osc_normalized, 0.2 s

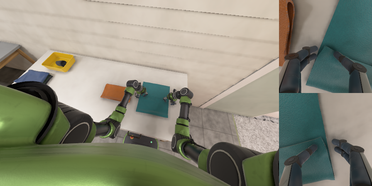R 506 -181 827, 3 -1 -100, -10 -100 0, 41, tips 0 -30 146, 12 25 147, -12 31 147. L 510 93 827, 3 0 -100, 30 -95 1, 42, tips 0 30 146, 12 -29 147, -12 -31 147. Base. Camera 97 14 1658, 47 11 -88, 22 -97 0

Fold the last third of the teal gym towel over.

[0.015, -0.050, 0.003, 0.006, 0.017, -0.057, 0.23, 0.000, 0.000, 0.000, 0.000, 0.000, 0.000, 0.000, -0.010, 0.002, 0.008, 0.050, 0.005, -0.010, 0.024, 0.041, 0.25, 0.000, 0.000, 0.000, 0.000, 0.000, 0.000, 0.000, 0.000, 0.000, 0.000, 0.000, 0.000]
